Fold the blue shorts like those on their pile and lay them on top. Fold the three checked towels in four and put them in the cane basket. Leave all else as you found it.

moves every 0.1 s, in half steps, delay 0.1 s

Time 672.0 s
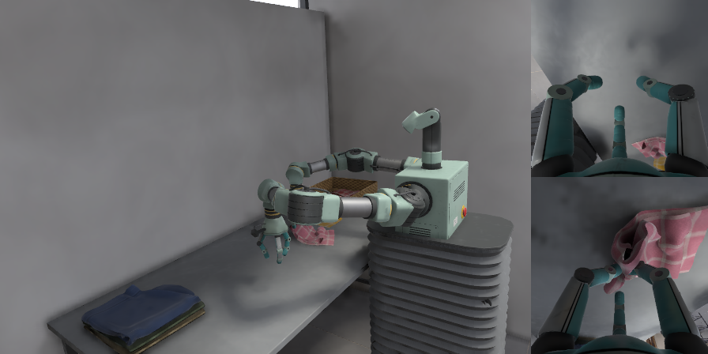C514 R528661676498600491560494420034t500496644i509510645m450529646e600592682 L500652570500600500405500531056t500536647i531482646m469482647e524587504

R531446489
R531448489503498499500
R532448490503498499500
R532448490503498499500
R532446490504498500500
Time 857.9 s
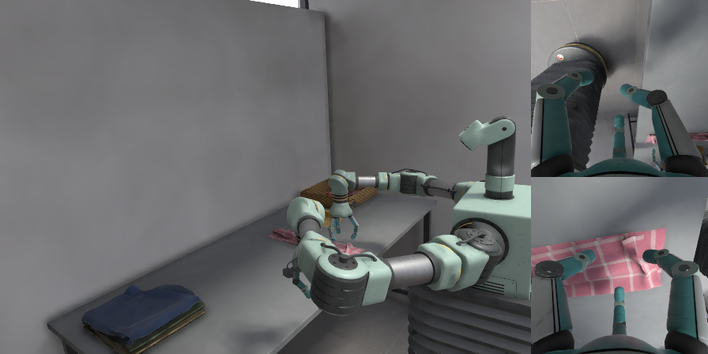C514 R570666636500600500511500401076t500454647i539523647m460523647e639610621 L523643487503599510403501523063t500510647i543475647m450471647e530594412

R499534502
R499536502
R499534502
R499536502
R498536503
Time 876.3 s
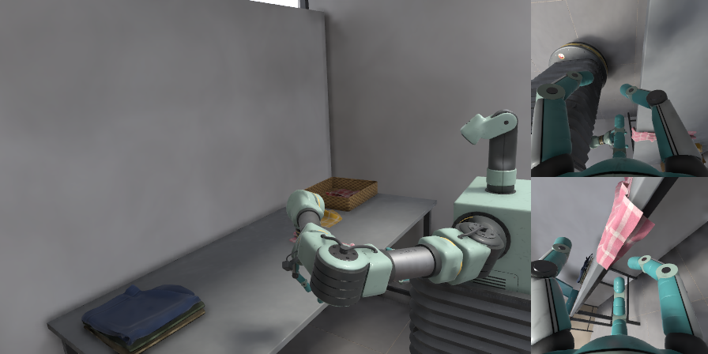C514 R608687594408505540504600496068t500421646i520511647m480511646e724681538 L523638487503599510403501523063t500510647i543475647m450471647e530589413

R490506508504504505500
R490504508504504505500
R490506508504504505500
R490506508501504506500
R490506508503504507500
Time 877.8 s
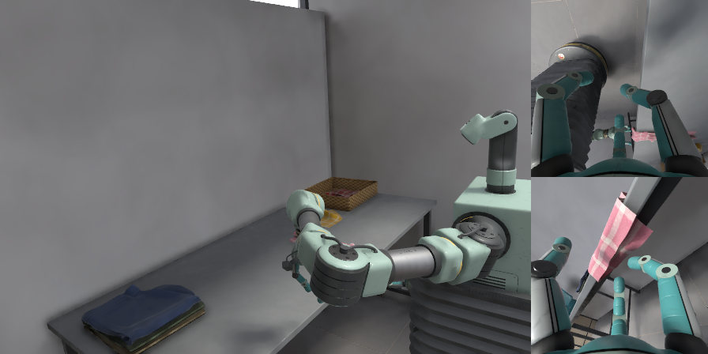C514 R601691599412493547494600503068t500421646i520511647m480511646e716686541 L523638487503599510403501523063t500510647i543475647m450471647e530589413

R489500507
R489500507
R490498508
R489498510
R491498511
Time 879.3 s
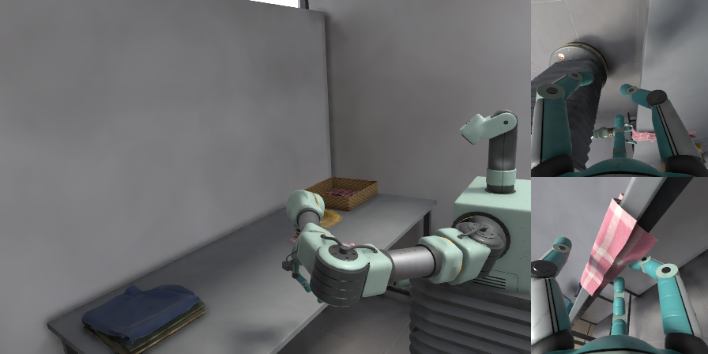C514 R595691604412491548492600504068t500421646i520511647m480511646e709688544 L523638487503599510403501523063t500510647i543475647m450471647e530589413

hold
hold
R502496501
R503494499
R503490499
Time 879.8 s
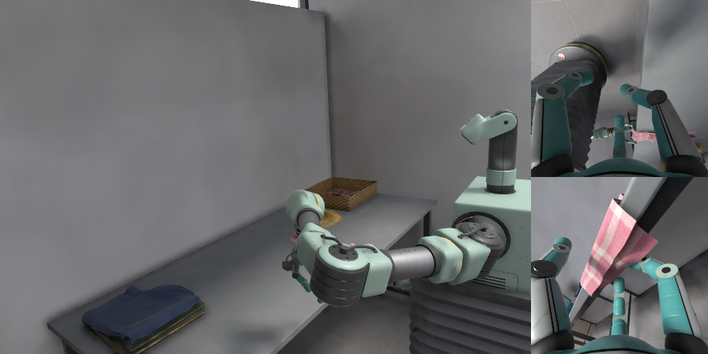C514 R595691604412491548492600504068t500421646i520511647m480511646e709688544 L523639487503599510403501523063t500510647i543475647m450471647e530589413

R501488498
R503486499499500502500
R503484499
R503482499
R503482499
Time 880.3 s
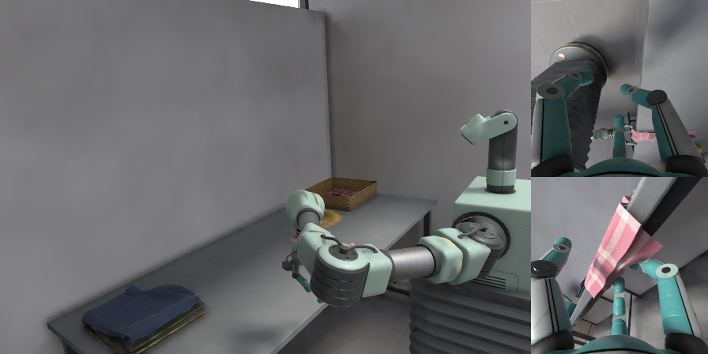C514 R595688603412491548492600504068t500421646i520511647m480511646e708689543 L523639487503599510403501523063t500510647i543475647m450471647e530589413

R504484498
R508486495
R509486494
R510486495
R510486495
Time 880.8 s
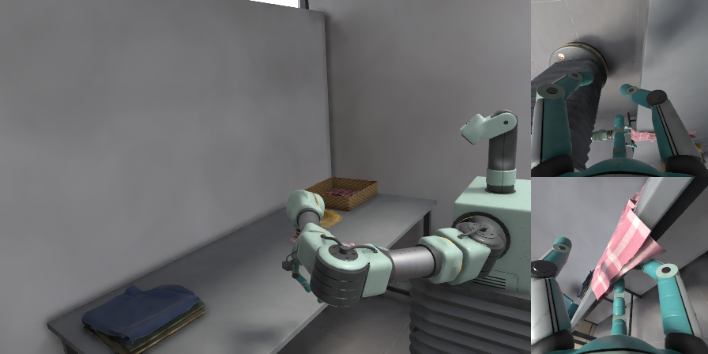C514 R595686602413491548492600504068t500421646i520512647m480511646e709689540 L523639487503599510403501523063t500510647i543475647m450471647e530589413

R509484496498500499500
R508482495499500497500i500498499
R507482497498500496500i500496498
R504480498499500494500i500492498
R504480500i499487497
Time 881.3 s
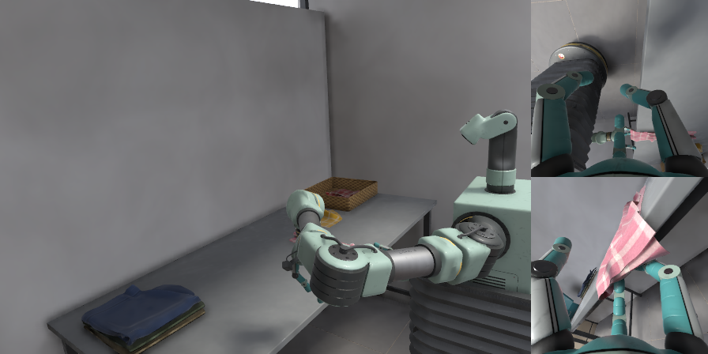C514 R597684602412494548494600502070t500421646i521517647m480511646e708689536 L523639487503599510403501523063t500510647i543475647m450471647e530589413

R503500499502500501500i498481496
Ri495478495
R502504501i491476493
R502496501502500501500i490476492
Ri490476490
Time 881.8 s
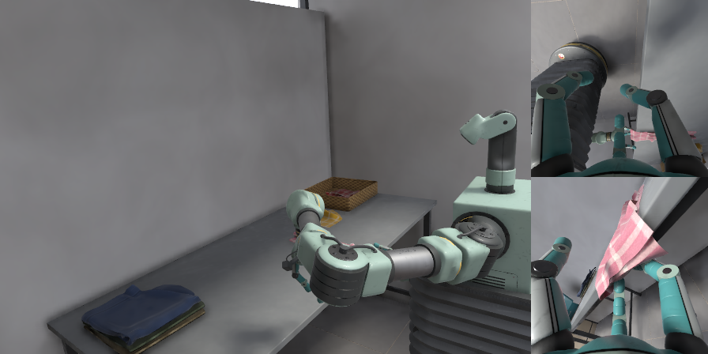C514 R597685602412494548494600502068t500421646i519513647m480511646e708689537 L523638487503599510403501523063t500510647i543475647m450471647e530589412

Ri490476490
Ri491477490
R503490495i492478490
R506490494i493478490
R511492490505500503500i494479491
R514492490507500504500i495479491
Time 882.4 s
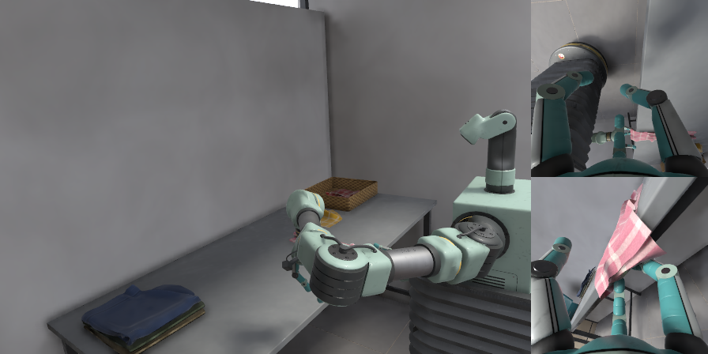C514 R597685602412495547495600501068t500421646i519512647m480511646e709689537 L523639488503599510403501523063t500510647i543475647m450471647e530589412

R514494490
Ri500500499
Ri503514506
Ri504516507
Ri503511504
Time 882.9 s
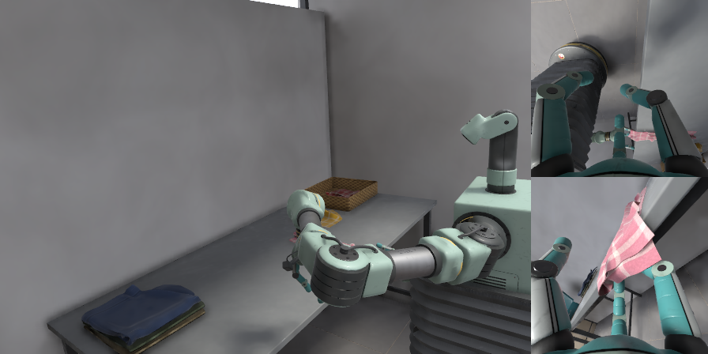C514 R598684600412492547493600504065t500421646i517506645m480511646e711688538 L523639487503599510403501523063t500510647i543475647m450471647e530589413

Ri502506502
hold
R503498499
R503496499
R503492499
R503488499499500497500
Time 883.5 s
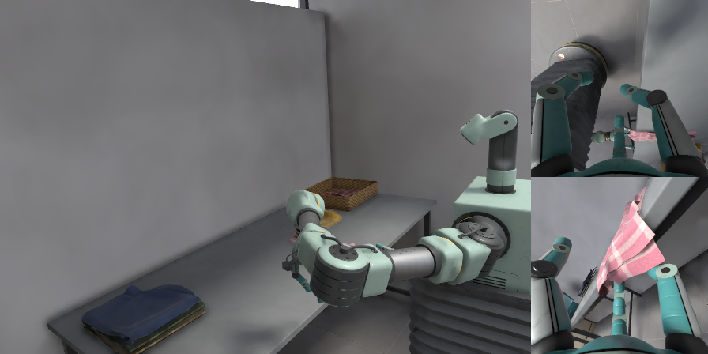C514 R598684600412492547493600504067t500421646i519511647m480511646e711688538 L523639487503599510403501523063t500510647i543475647m450471647e530589413

R503486499498500496500
R503484499496500495500
R503482499496500495500
R503482499496500495500
R503482499496502495500
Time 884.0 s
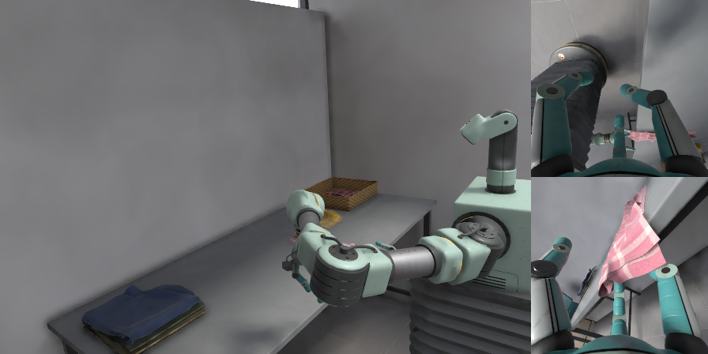C514 R598681600412496547496600502067t500421646i519511647m480511646e708689533 L523639487503599510403501523063t500510647i543475647m450471647e530589413

R502482501497502493500
R502480501497500493500
R502480501497500493500
R502482501496500495500
R502482501496500495500
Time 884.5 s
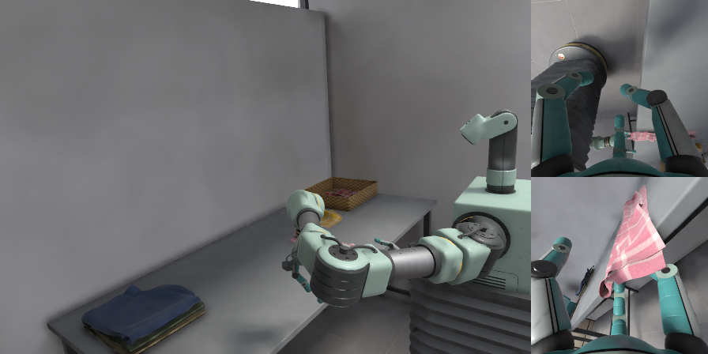C514 R598678600412501548501600500067t500421646i519511647m480511646e704690528 L523639487503599510403501523063t500510647i543475647m450471647e530589413

R502484501496500495500
R502482501497500493500
R502484501497500493500e471506486
R499486502497500493500e469506490
R498488503497500493500e471506494
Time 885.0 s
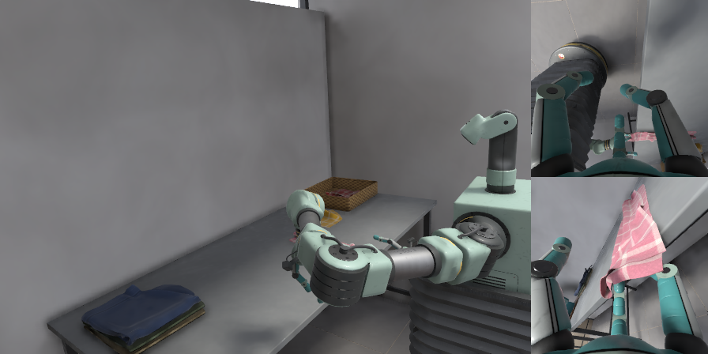C514 R598676600412506548505600498067t500421646i519511647m480511646e699691526 L523639487503599510403501523063t500510647i543475647m450471646e530589413

R497490505496500495500e474506500
R495490504496500495500e478506505
R495492504e485504509
R495494504e493502512
Re498502511
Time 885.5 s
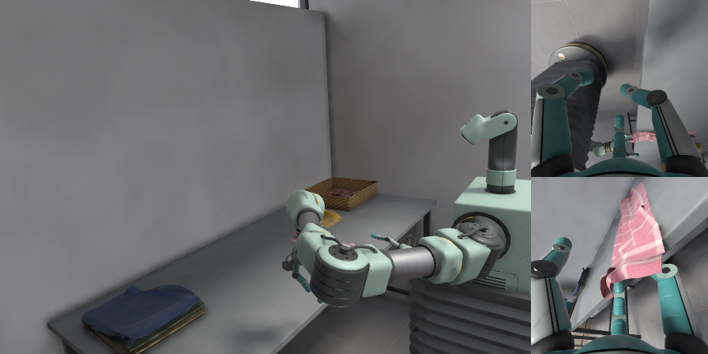C514 R597674601413509548508600495067t500421646i519511647m480511646e695692526 L523638487503599510403501523063t500510647i543475647m450471647e530589413

hold
hold
hold
hold
Rt500519502i491495500m510495500
Rt500538505
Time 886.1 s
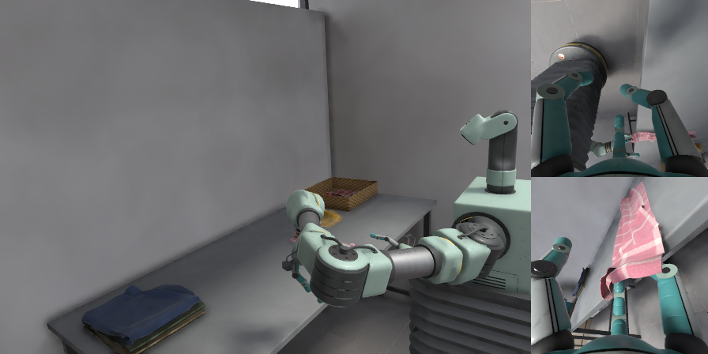C514 R597674601413510548508600495062t500425647i518511647m482510647e696692527 L523638487503599510403501523063t500510647i543475647m450471647e530589413

Rt500535504
Rt500528501
Rt500527498
Rt500526496i499499500
Rt500524495
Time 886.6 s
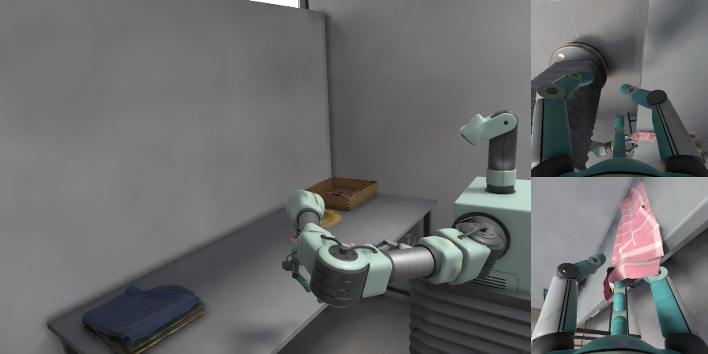C514 R597674601413510548508600495015t500478649i510506647m490506646e696692527 L523639487503599510403501523063t500510647i543475647m450471647e530589413

Rt500518495
hold
hold
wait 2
R504500498
R508502495e500498488
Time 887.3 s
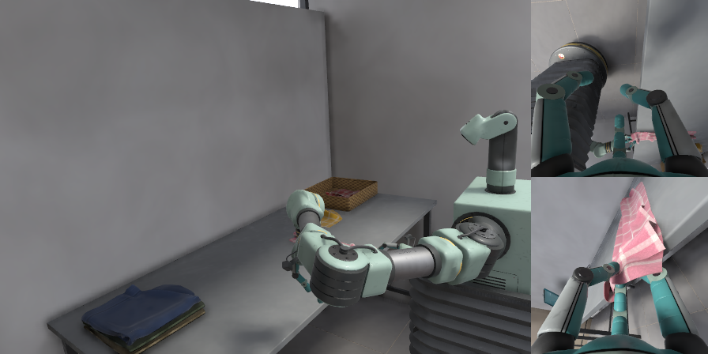C514 R597674601413510548508600495006t500492646i510507647m490508647e696692527 L523639487503599510403501523063t500510647i543475647m450471646e530589413

R513504491502500501500
R516506489502500504500
R517508487
R517510487501500506500e521492482
R517510487501500506500e522492483
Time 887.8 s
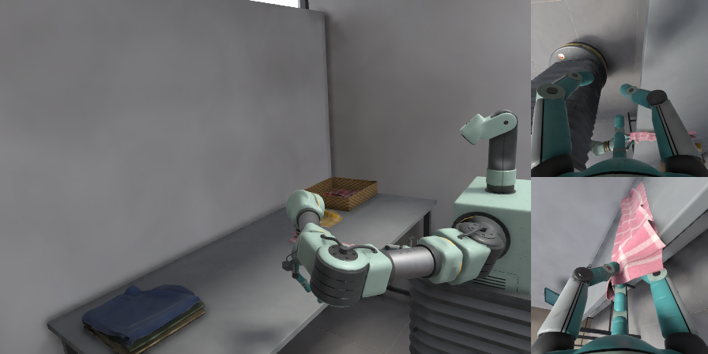C514 R599676599412508548507600497006t500492646i510507647m490508647e699690524 L523638487503599510403501523063t500510647i543475647m450471646e530589413

R519510488503500507500e523492486
R516508489e526492493
R515506491502500504500
hold
hold
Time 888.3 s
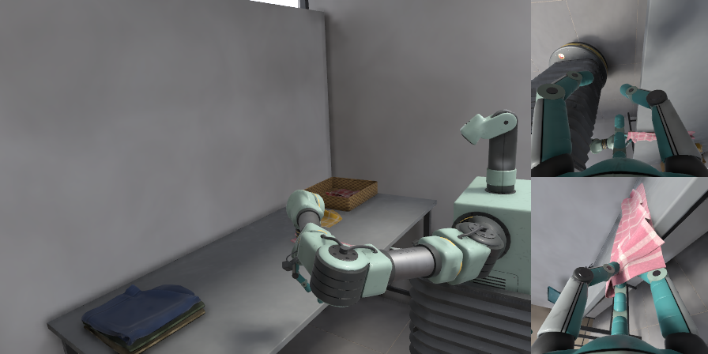C514 R602678597412504548504600498006t500493646i510507647m490508647e704689522 L523638487503599510403501523063t500510647i543475647m450471647e530589413

hold
hold
Rt500486499i505501499m495501500
hold
Rt500484500
Rt500482501
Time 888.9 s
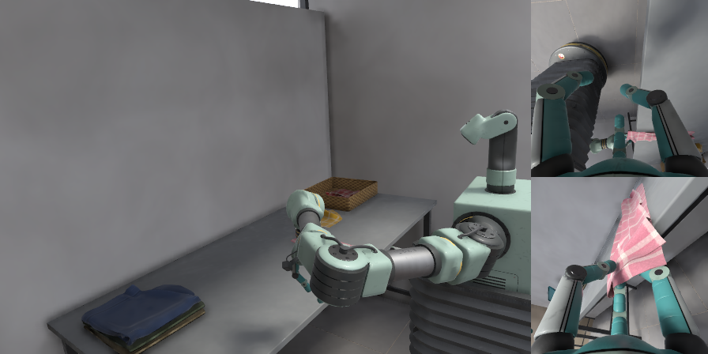C514 R602678597412504548504600498018t500481645i514508646m486508647e704689522 L523639487503599510403501523063t500510647i543475647m450471646e530589413

hold
Rt500491501
hold
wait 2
R499498502
R495500504
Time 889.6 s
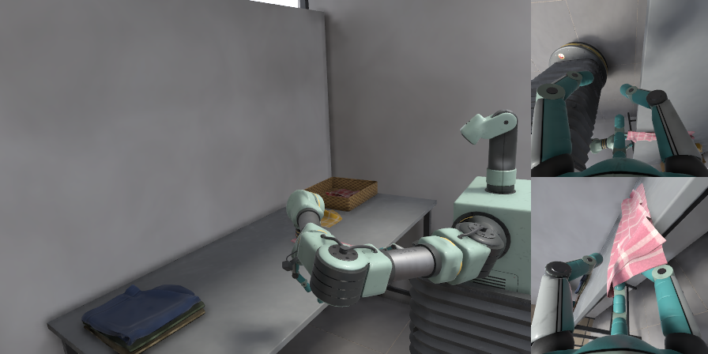C514 R602678597412504548504600498031t500464647i515508646m485509647e704689522 L523639487503599510403501523063t500510647i543475647m450471647e530589413

R491502506
R490502508
R490500508
R490498508
R490496508
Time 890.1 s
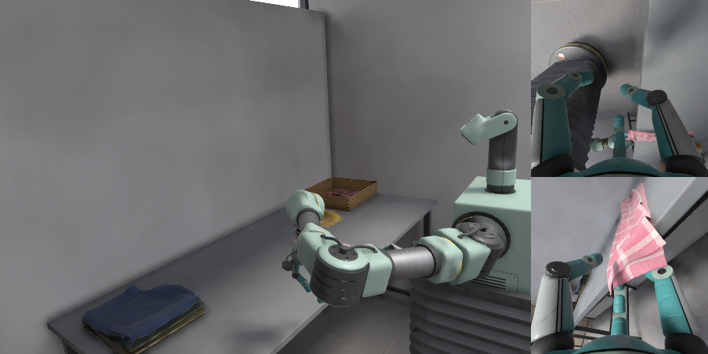C514 R600678598412504548504600498031t500464647i515508646m485509647e702690523 L523639487503599510403501523063t500510647i543475647m450471647e530589413

R490494508
R490492508
hold
hold
hold
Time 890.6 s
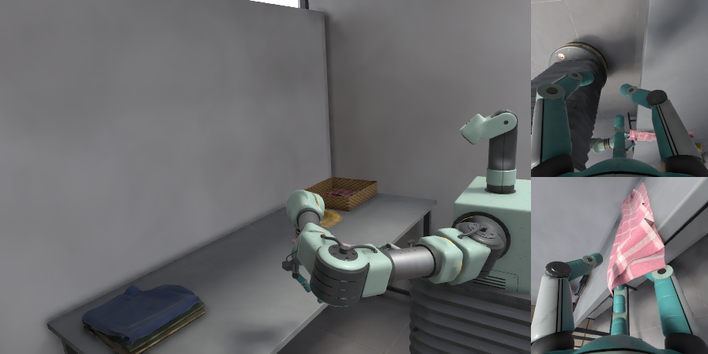C514 R598677600412504548504600498031t500464647i515508646m485509647e699691524 L523639487503599510403501523063t500510647i543475647m450471647e530589413

hold
Rt500517501i484491493m516490492
Rt500518500
Rt500520498i486492493m514492493
Rt500523494m508497496
